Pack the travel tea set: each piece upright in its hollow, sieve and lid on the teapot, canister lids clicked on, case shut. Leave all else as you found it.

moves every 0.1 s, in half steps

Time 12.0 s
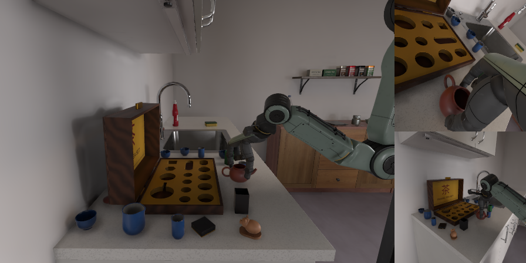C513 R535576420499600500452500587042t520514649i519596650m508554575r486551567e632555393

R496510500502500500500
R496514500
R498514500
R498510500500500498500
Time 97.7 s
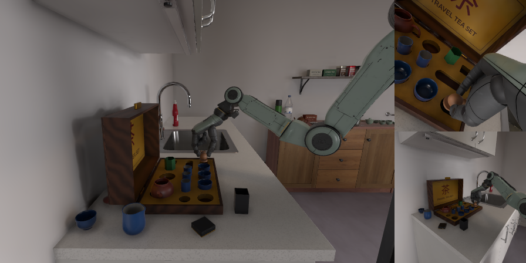C513 R505571453499600499400499502010t519535648i521576649m508554576r486551567e603546415

hold
R500508500502498500500
R500516500
R502518500502498500500
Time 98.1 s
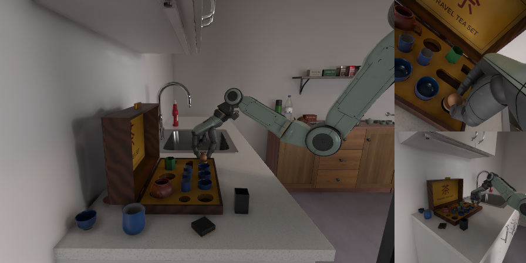C513 R505573453499600500400499501010t519535648i521576649m508554576r486551567e603546415

R500518500
R500516500
R500514500
hold
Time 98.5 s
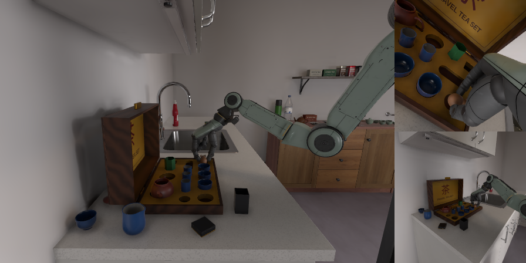C513 R505577453499600500400499500010t520535648i521576649m508554576r486551567e604547414

hold
hold
R500500500t501507498i501493498
Rt501500500i500499500
Rt500499500i500501500
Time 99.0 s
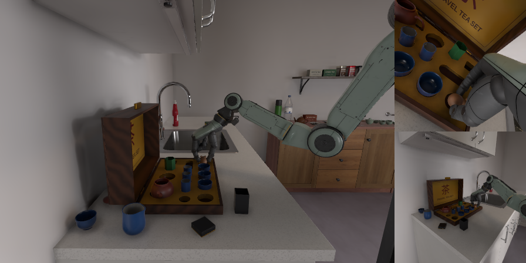C513 R505578453499600500400499500011t520534648i521576650m508554576r486551567e605547414

hold
Rt500499500i500501500
Ri500502500
Rt500495500i499506500m500500502r500499503
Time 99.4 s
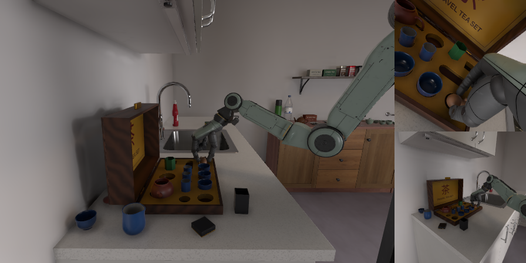C513 R505577453499600501400499500013t520533648i521578650m508554576r486551567e604547414

Rt500494500i499506500m500497505r500499506
Ri499505500m500500507r500499507
Rm500500507r500499507
Ri500501500m500500504r500499506
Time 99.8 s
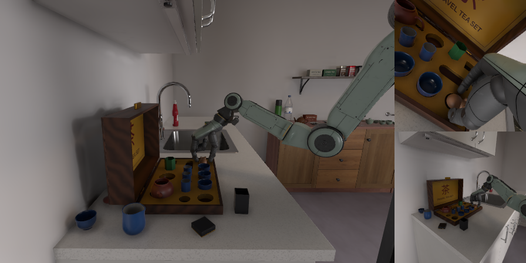C513 R505577453499600501400499500022t520528648i520584650m508553582r486550575e604547414

Ri500501500m500500503r500499505
R500494500m500500503r500499503
R502480500
R502468498t500496500i500504500m500500503
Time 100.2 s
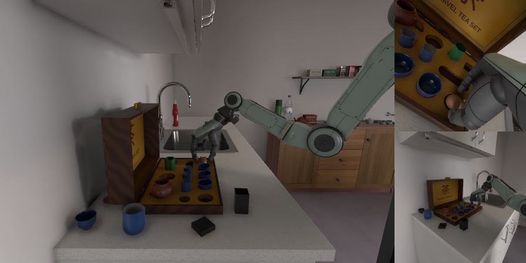C513 R505576453499600500400499500022t520527648i520585650m508552586r487548580e604547414

R501464494t500492500i500507500m500500503
R508470473500502500500
R517478442m500500502
R527484417500502500500
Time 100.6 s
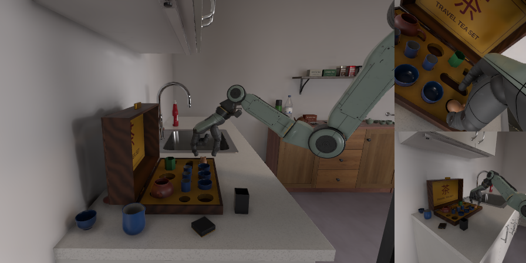C513 R507569447499600501400499501033t519520648i520592650m508552589r487548580e605548412

R530488407500504498500
R530490405
R530490405498502498500
R532490405498504498500
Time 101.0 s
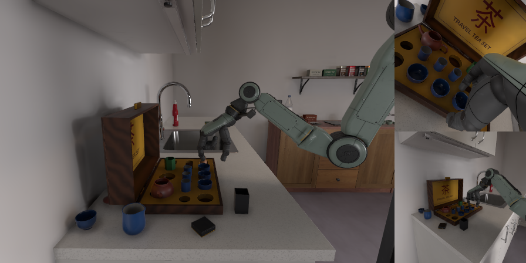C513 R514566426499600501400499504033t519520648i520592650m508552590r487548580e614552402

R532488405
R532488403498502500500
R530488405498504500500
R530490405
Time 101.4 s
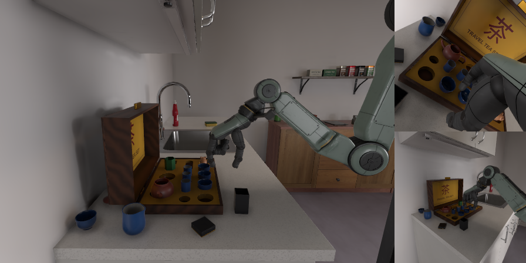C513 R521564405499600501400499507033t519520648i520592650m508552590r487548580e622554395

R530490405498502498500
R528490409498502498500
R527490413500502498500
R522502434500502498500
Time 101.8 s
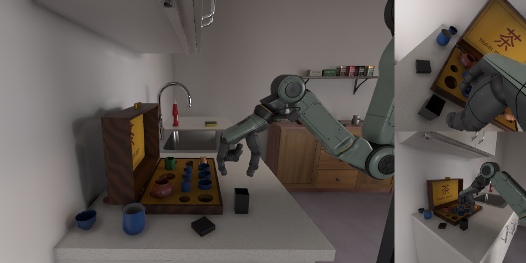C513 R527561384500600501400500509033t519520648i520592650m508552590r487548580e627555391

R511518465
R503520488
R500510498498500500500
hold
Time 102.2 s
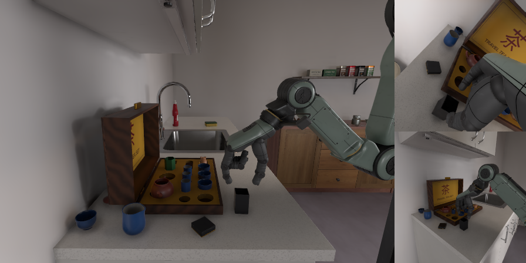C513 R529564379500600500400500509034t519520648i520592650m508552590r487548580e630555391

hold
hold
R500514500
R500530502
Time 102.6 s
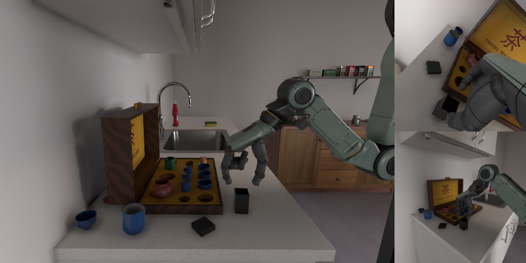C513 R529565379500600500400500509034t519520648i520592650m508552590r487548580e631555391

R500540502
R500542500
R500536500
R500524500
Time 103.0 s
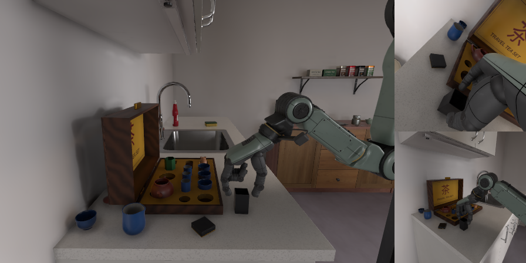C513 R529574379500600500400500509034t519520648i520592650m508552590r487548580e635555392

hold
R500502500
hold
Rt500504500i500497500
Rt500508500i500494500
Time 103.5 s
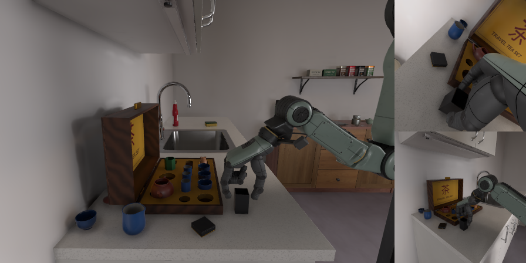C513 R529576379500600500400500509031t520521648i520591650m508552590r487548580e636555392

Rt500511500i500491500
Rt500511500i501489500
Rt500509500i501489500
Rt500505500i500496500
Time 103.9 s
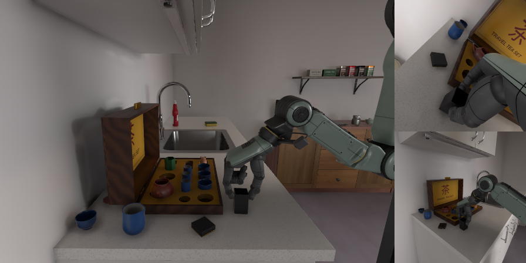C513 R529575379500600500400500509018t519531649i520582651m508552590r487548580e636555392

Rt500502499i500496499m500500499r500500499
Rt501508497i501491497m500500496r500500496
Rt501513496i502486496
Rm500500496r500500496
Rt501515497i502486497m500500496r500500497
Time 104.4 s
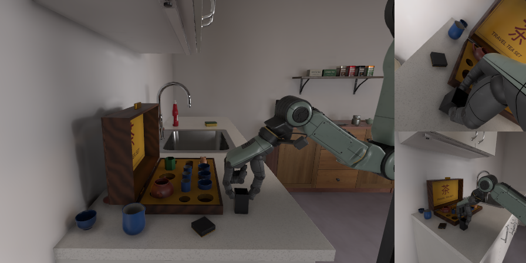C513 R529576379500600500400500509017t519531648i520581650m508552586r487548576e636555392

Rm500500496r500500497
Rm500500496r500501497
Rm500500496r500501497
hold
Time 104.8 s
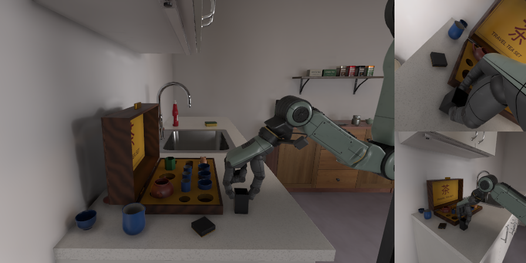C513 R529576379500600500400500509017t519531648i520582650m508552581r487549572e636555392

R500490500m500500496r500501497
R500474500
R498452502
R497428506t502514497m500502498r500501498
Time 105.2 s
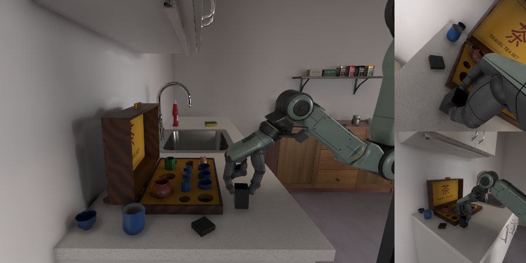C513 R529570380500600500400500509017t519531648i520582650m508552577r487550569e633555391

R484422521
R466434545500498498500
R449456565
R440478577500498500500
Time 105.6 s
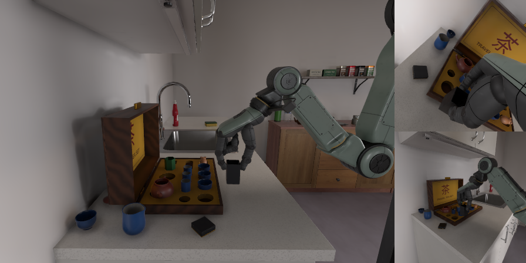C513 R522556389500600500400500509018t520531648i520581650m508554575r486551567e618553392

R439494582500498500500
R439498582500498500500
R439498582
R439498582500498502500
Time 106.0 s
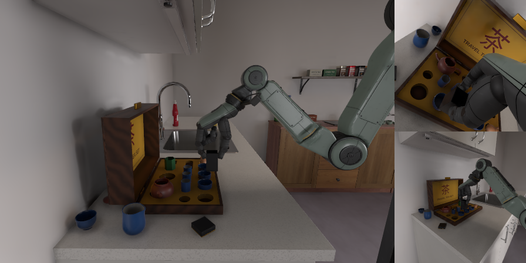C513 R508555407501600499400501507018t520531648i520581650m508554575r486551567e605550398

R439498582
R439498582
R439498582500498502500
R439498580
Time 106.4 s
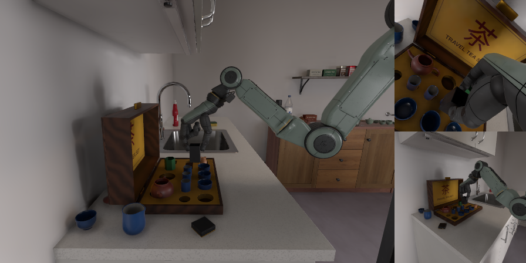C513 R495555425501600499400501505018t520531648i520581650m508554575r486551567e593543407

R439498580
R439498582
R439498580502498502500
R439502580
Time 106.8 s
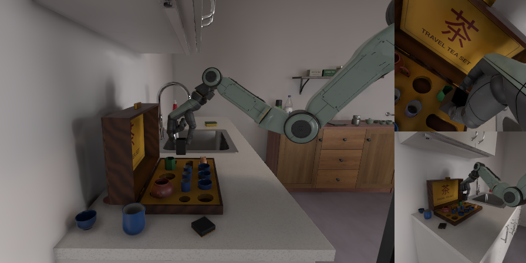C513 R481554443501600499400501504018t520531648i520581650m508554575r486551567e582534417

R446520569500498502500
R460546552
R476558528
R491550509
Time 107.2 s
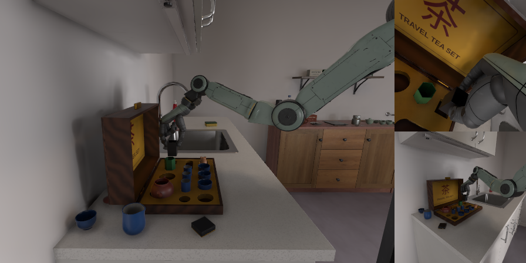C513 R472562455501600498400501503018t520531648i520581650m508554575r486551567e576527424

R498530500
R502514498
hold
R500500498
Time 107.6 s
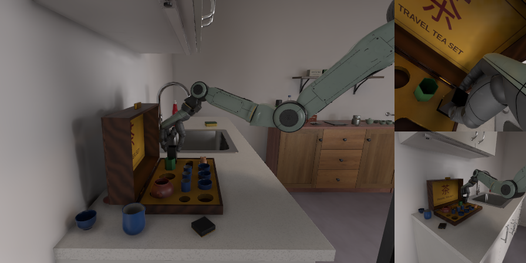C513 R472567455501600499400501503018t520531648i520581650m508554575r486551567e577528423

hold
hold
R500508500500498500500
R498518500502496500500
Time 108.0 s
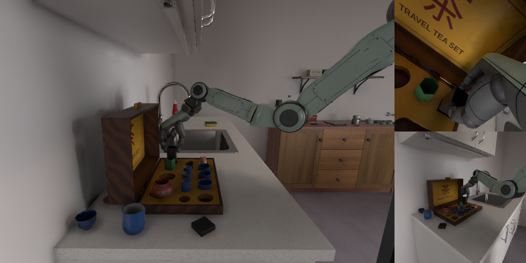C513 R472568455500600499400500502018t520531648i520581650m508554575r486551567e577528423

R498524500
R500524500
R500522500
R502518500
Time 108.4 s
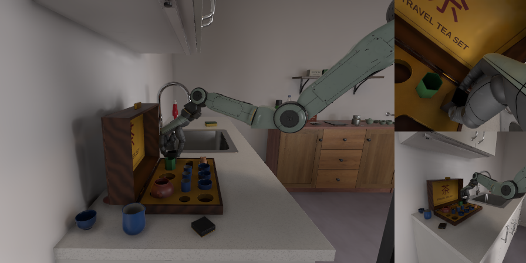C513 R471573455501600500400501501018t520531648i520581650m508554575r486551567e577529423

R502510500
R500502500
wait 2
Rt500507499i501493499
Rt500501500i500500501
Rt500499500i500501500
hold
Rt500499500i500501499
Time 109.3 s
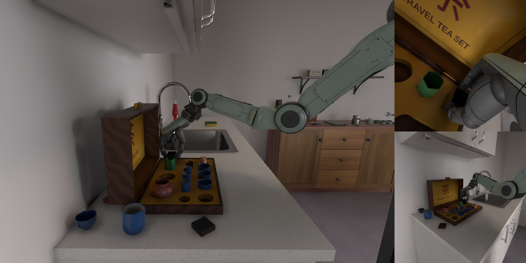C513 R471574455500600500400500501020t520529649i520583650m508554575r486551567e578529423

Rt500499500
Rt500495500i499505500m500500501r500500501
Rt500493500i499506500m500499506r500498506
Rt500495500m500499507r500497508
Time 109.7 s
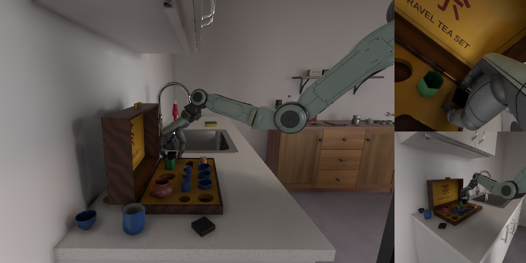C513 R471574455501600500400501501028t520524649i519588650m508554579r487550571e578529423

Ri500502500m500500507r500497508
Rm500500507r500499506
Rm500499506r500500504
R500488500m500499505r500501503
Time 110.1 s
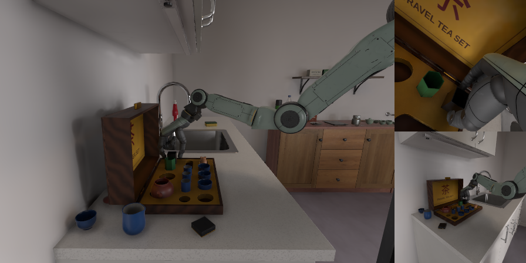C513 R471574455501600500400501501029t520523649i519589650m508553587r487548578e578529423

R500470500
R500458496500502500500t500496500i500504500
R501460490500504498500t500493500i500507500
R501470468500512498500t500490500i500510500
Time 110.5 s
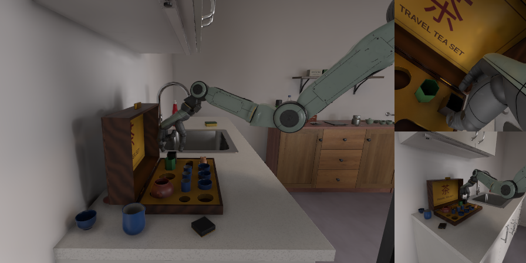C513 R472565454501600500400501504036t519518649i519594650m508553589r487549580e577528422

R503482438500524500500t500492500
R505492415500532500500
R506494405500534500500
R506494405500536500500
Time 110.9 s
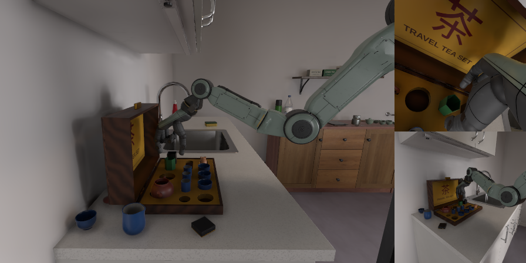C513 R473563435500600499404500528045t520512649i519600650m508553589r487549580e580535411

R506496407500536498500
R506496407500536498500
R506496407502536500500
R504494407502536500500
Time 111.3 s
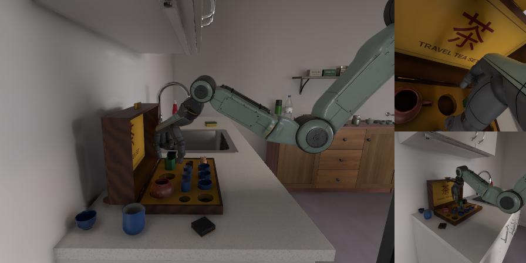C513 R474562415500600500416500554045t520512649i519600650m508553589r487549580e582538398

R504496407500534498500
R504494405500532498500
R504494403500530500500
R504494403
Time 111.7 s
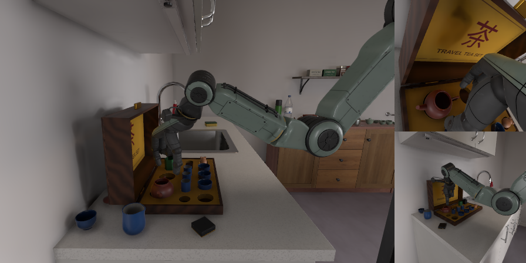C513 R475561393499600500431500572045t520512649i519600650m508553589r487549580e579536386

R504496405500496498500
R501494418500478498500
R498494434498468500500
R500496448498464500500
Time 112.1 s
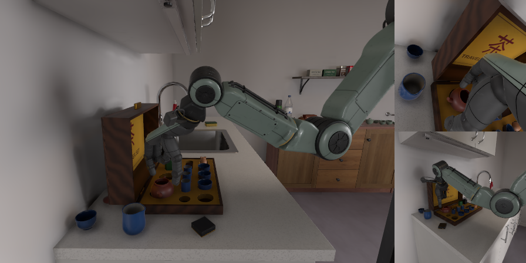C513 R475560376500600500419500559045t520512649i519600650m508553589r487549580e580535379

R498498456498464500500
R494498454498466500500
R488498449498470498500
R478496452500486500500
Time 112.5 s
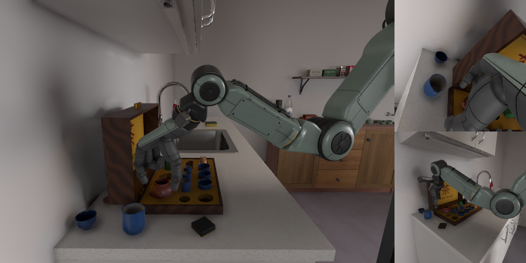C513 R473559366501600500408501539045t520512649i519600650m508553589r487549580e580535378

R467496463500512500500
R464496475498528500500
R469496489500534502500
R471498494500536502500
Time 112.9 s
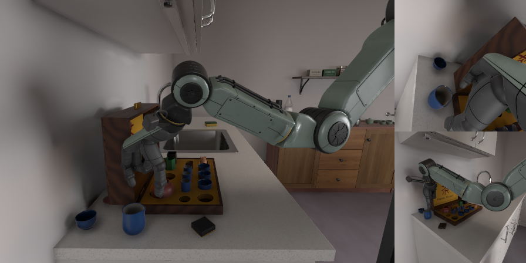C513 R466559361501600500418501557045t520512649i519600650m508553589r487549580e573528372

R473498494500536500500
R473504494500536500500
R471512494502536502500
R478520498502530502500
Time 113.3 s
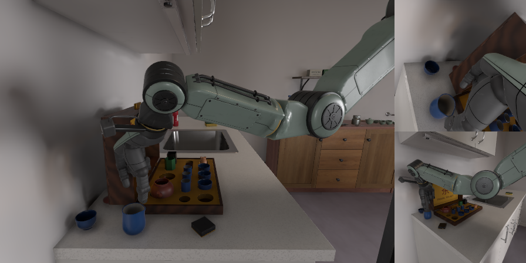C513 R460561360500600500437500577045t520512649i519600650m508553589r487549580e564518367

R488526499500518500500
R496524500500508500500
R498510500
R500502500
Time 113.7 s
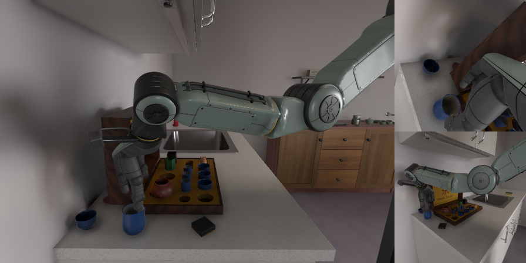C513 R459564360500600500441500581045t520512649i519600650m508553589r487549580e561514365

hold
hold
R500514502
R502530502
R502540502
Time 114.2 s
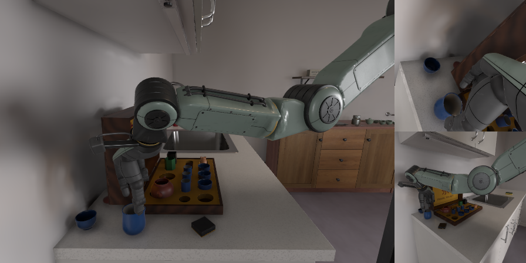C513 R459568360500600500441500581045t520512649i519600650m508553589r487549580e562514366

R500542502
R500534502
R500522500
R500512500
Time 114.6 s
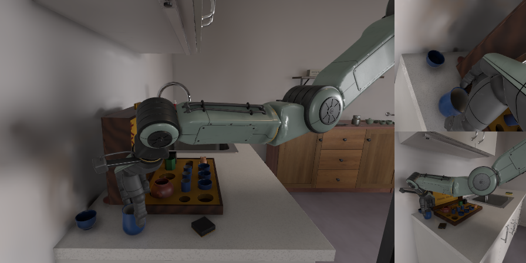C513 R459575360500600500441500581045t520512649i519600650m508553589r487549580e562514366

hold
hold
Rt500503500i500498500
Rt500507500i500495500
Rt500510500i500491500
